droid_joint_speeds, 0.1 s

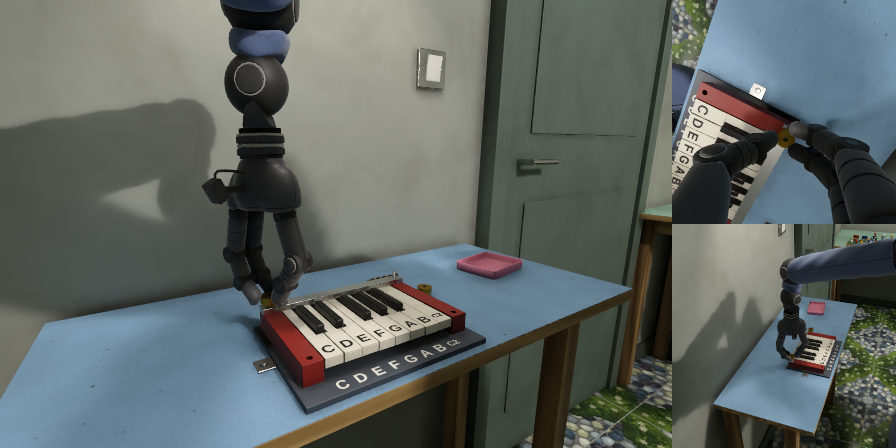R joints 103 3 108 108 69 7 -143, 546 -692 869, -1 1 -100, 55 -84 -1, 12, tips 0 -19 176, 15 16 178, -15 16 177. Torso joints 664. Base. Camera 608 -241 1047, -33 -92 -20, -94 34 -1

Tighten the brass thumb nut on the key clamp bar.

[0.15, 0.03, 0.16, 0.02, -0.25, 0.09, 1.75, 1.00, 0.000, 0.000, 0.000, 0.000, 0.000, 0.000, 0.000, -0.011, 0.001, 0.002, 0.000, 0.000, 0.00]
